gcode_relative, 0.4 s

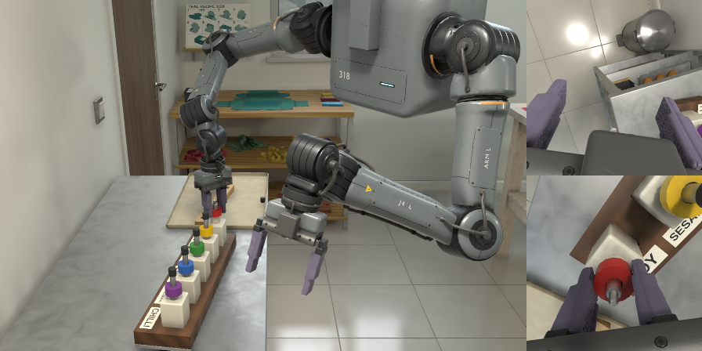R 294 -357 993, 0 1 -100, 100 8 0, 36. L 490 220 1142, 33 1 -94, 50 -85 17, 94. Camera 967 874 1640, -52 -77 -36, -82 57 -1

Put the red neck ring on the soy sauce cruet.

T1 G91 G1 X-1.0 Y0.0 Z-6.6 A0.0 B0.0 C0.0 S0.0
